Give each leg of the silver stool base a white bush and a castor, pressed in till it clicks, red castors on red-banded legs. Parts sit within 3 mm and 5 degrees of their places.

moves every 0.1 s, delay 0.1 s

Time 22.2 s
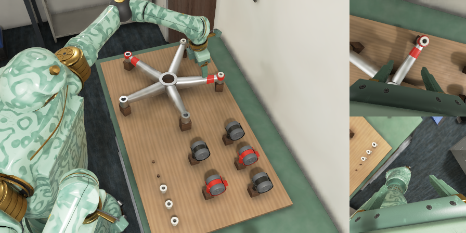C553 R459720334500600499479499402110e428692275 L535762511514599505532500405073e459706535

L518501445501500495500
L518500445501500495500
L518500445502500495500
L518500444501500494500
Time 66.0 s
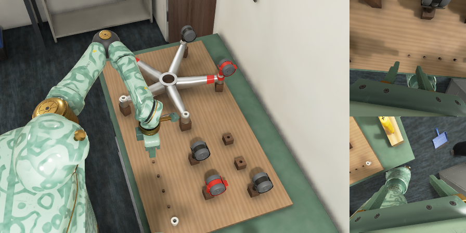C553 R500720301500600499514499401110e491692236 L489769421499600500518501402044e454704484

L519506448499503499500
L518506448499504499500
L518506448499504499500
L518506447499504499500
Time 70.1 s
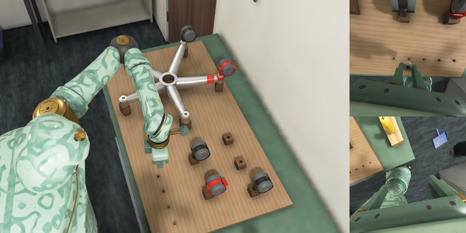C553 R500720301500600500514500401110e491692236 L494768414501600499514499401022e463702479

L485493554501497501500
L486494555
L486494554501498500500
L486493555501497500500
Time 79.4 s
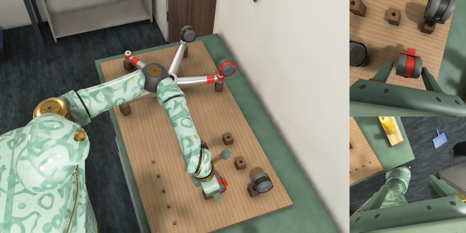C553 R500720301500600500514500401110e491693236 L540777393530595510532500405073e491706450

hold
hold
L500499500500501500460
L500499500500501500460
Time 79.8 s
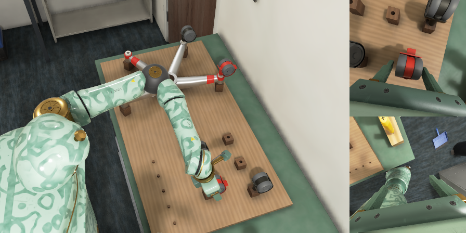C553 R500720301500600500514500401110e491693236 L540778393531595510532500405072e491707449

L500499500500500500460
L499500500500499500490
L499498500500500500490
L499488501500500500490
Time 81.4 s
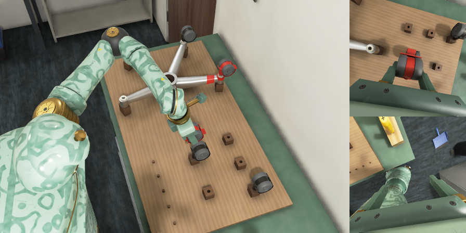C553 R500720301500600500514500401110e491693236 L521754431531594510532500405049e460696480

L474498551
L474499550
L474499551
L474499551500500500500
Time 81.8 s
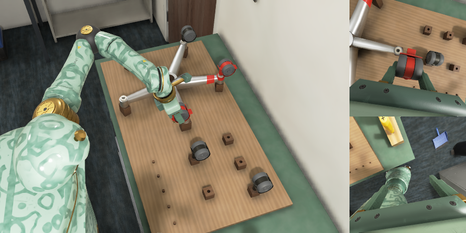C553 R500720301500600500514500401110e491693236 L511753450532594510532500405049e437703489

L474499551
L474499551
L475499550
L475499550e461515493
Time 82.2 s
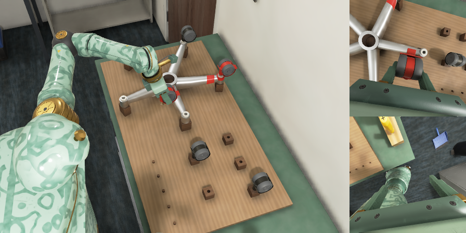C553 R500720301500600500514500401110e491693236 L499753473532594510531500405049e416710491

L475499550501499499500e465515493
L475498550e471515492
L475498550e477512493
L475498550e481511493
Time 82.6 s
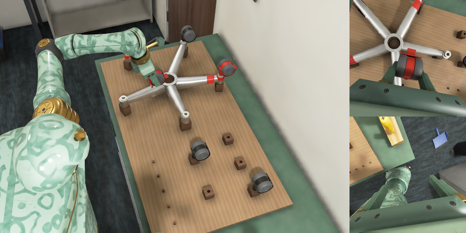C553 R500720301500600500514500401110e491693236 L489752494533594511532500405049e401716488

L475499551e485510494
L475498550
L475499550
L475498550501500500500
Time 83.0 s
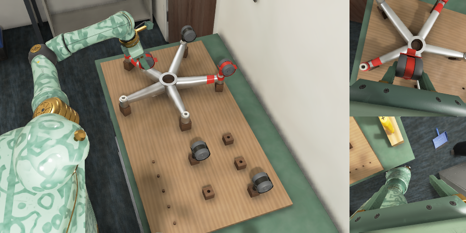C553 R500720301500600500514500401110e491693236 L478752515533594511532500405049e394720485

L476498550e502504500
L475498550
L477498547
L482498537
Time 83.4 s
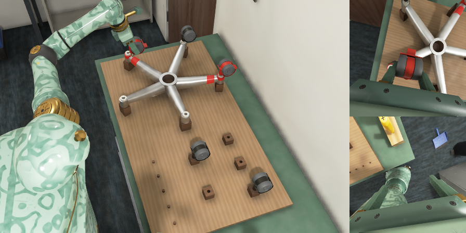C553 R500720301500600500514500401110e491693236 L467752535533594511532499405049e395721485

L488498525
L495498512
L499498504
hold
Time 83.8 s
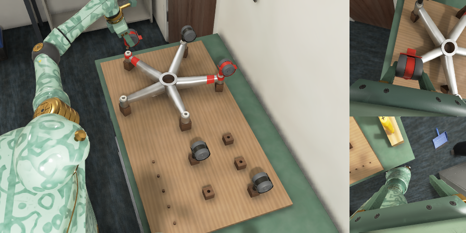C553 R500720301500600500514500401110e491693236 L463751544533594511532500405049e397719486

hold
L500504500
L500510500
L500512500
L500511499e499505499
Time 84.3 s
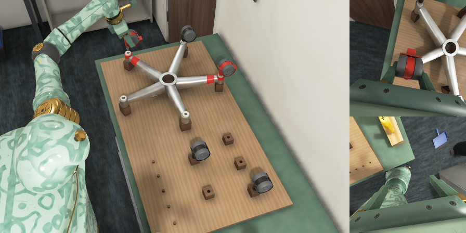C553 R500720301500600500514500401110e491693236 L463753545533594512532501405049e397719486

L500510499e499505499
L500510499e499505499
L499510500
L500510500
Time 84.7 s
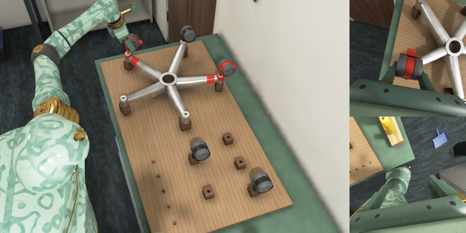C553 R500720301500600500514500401110e491693236 L463758544533594512532501405049e396721486

L500510500
L500511499
L500511499
L500511500
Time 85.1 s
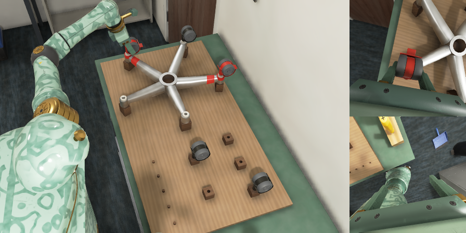C553 R500720301500600500514500401110e491693236 L463762544533594512532500405049e396722486

L500512500
hold
hold
L500513500
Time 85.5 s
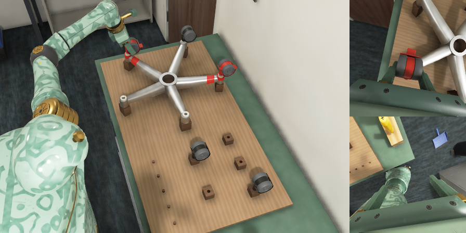C553 R500720301500600500514500401110e491693236 L463762544533594512532501405049e396722486

L500515500
hold
hold
L500507500
L500500500
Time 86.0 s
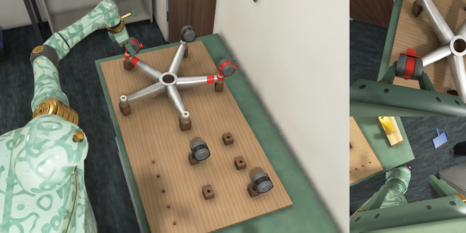C553 R500720301500600500514500401110e491693236 L463763544533594512532501405049e396721486

L501498500
L501498499
hold
hold
L500499499
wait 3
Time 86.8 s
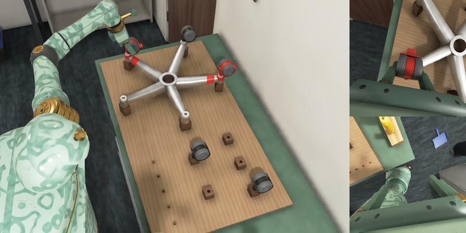C553 R500720301500600500514500401110e491693236 L463763545533594512532500405049e396721485

L500499500500500500500
hold
hold
hold
L500499500500500500524
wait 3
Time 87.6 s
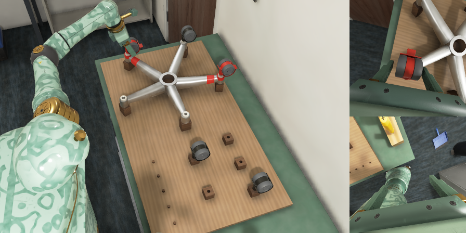C553 R500720301500600500514500401110e491693236 L463762545534593512532500405073e396721485

hold
L499492499
L500479499
L502469497
L504464494
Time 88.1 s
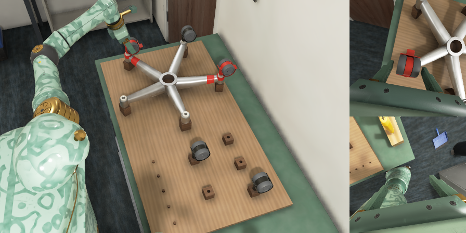C553 R500720301500600500514500401110e491693236 L463759545533594512532500405073e396720486

L508470484
L514482472500500501500e498500499
L520494460e495503498
L524500453499500501500e497501499
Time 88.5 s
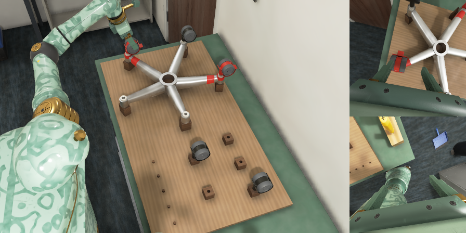C553 R500720301500600500514500401110e491693236 L467747536533594512532501405073e396718486

L525503449499500502500e500499500
L526506447
L526507448498501501500
L525508448498501501500
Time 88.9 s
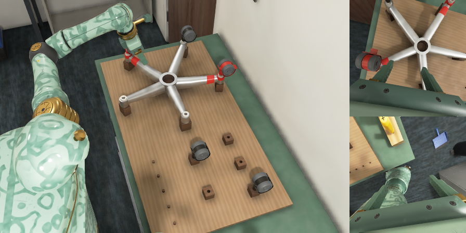C553 R500720301500600500514500401110e491693236 L478748515531594512532501405073e395718486

L526508448499500501500e515493505
L526508448499500501500e520493506
L526508448498500501500e524492506
L526508447498500501500
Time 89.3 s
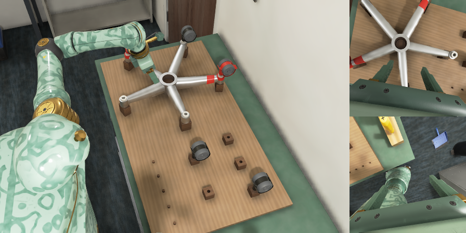C553 R500720301500600499514499401110e491693236 L489752494529595511532501405073e401715488

L525508448499500502500
L525508449
L526507449499501501500
L525507449499501501500
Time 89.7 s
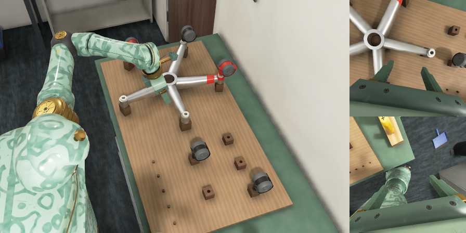C553 R500720301500600499514499401110e491693236 L500755473527596510533501405073e415710491

L525507449499500501500
L525507449499500501500e552486493
L526508448499500501500e555486488
L526507449e554487484
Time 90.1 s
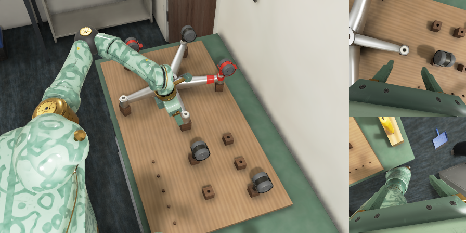C553 R500720301500600499514499401110e491693236 L511758452525597509532500405073e435705490

L525507450499501501500
L525506452
L521505458
L515504469
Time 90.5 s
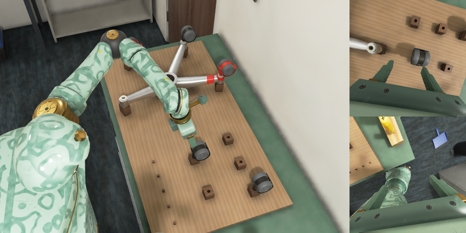C553 R500720301500600499514499401110e491693236 L522762431523597508532500405073e458700482

L509502483
hold
hold
hold
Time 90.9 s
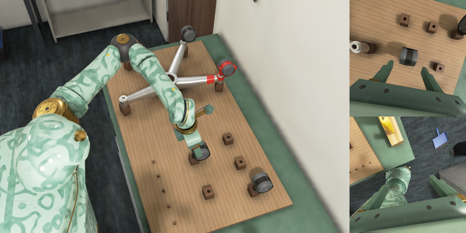C553 R500720301500600500514500401110e491693236 L525763425523597508532500405073e467700476

L500501500
L503511501
L505521502
L506527502
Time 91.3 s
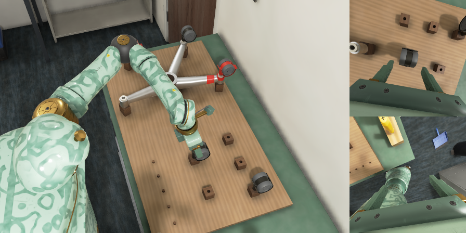C553 R500720301500600500514500401110e491693236 L526766425524597508532500405073e467701476

L506524502
L505520502
L503516501
L502510501
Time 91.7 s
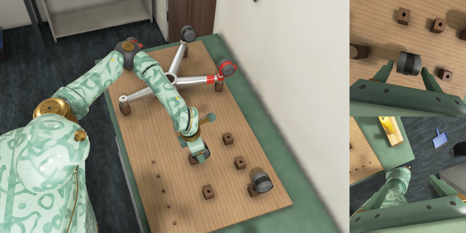C553 R500720301500600500514500401110e491693236 L528775426523597508532500405073e469706476

L501505501
hold
hold
L499499500500499500460
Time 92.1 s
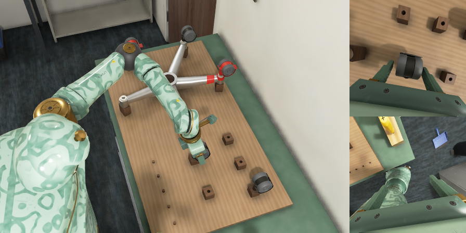C553 R500720301500600500514500401110e491693236 L529778426524597508532500405073e469708475

L499499500500499500460
L500499500500500500460
L500500500500500500490
L500498500500500500490
L499488500500500500490
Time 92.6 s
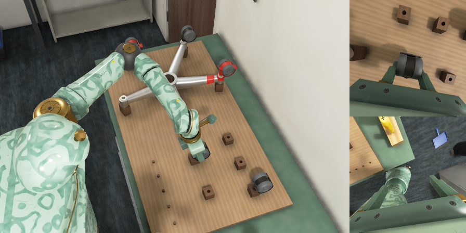C553 R500720301500600500514500401110e491693236 L529778426523597508532500405049e469708475

L498477501
L494471504500501500500
L487472510500503500500
L476478519500507500500
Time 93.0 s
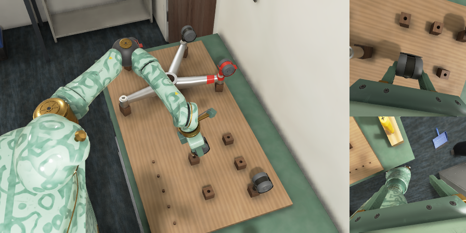C553 R500720301500600500514500401110e491693236 L528770427524597508532500405049e467704476

L466485527500511500500
L460489532500514500500
L458490534500516500500
L458490534500516500500
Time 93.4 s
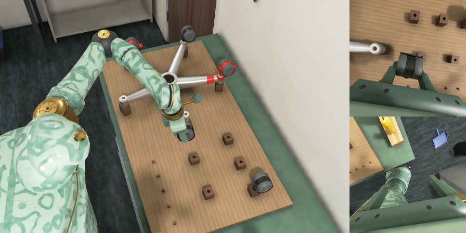C553 R500720301500600500514500401110e491693236 L513762439526597503515499401049e450704486

L457491534500516500500
L457491534500516500500
L457491534500516500500
L458490534500516500500
